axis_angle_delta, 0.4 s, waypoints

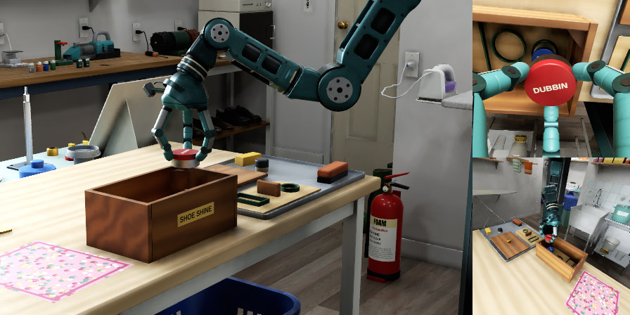R 546 79 153, 0 0 -100, -84 -54 0, 52, tips 0 -35 152, 29 17 152, -29 17 152. Base. Camera 334 1629 512, 7 -97 -23, -100 -7 1

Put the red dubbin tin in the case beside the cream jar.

position: 4.1 7.5 0.0; rotation: 0.52 -0.85 0.11 0.4; gripper: 3.8; thumb: 0.0 1.2 -0.4; index: -1.6 -0.9 -0.6; middle: 1.6 -0.9 -0.6
base: 0.0 0.0 0.0
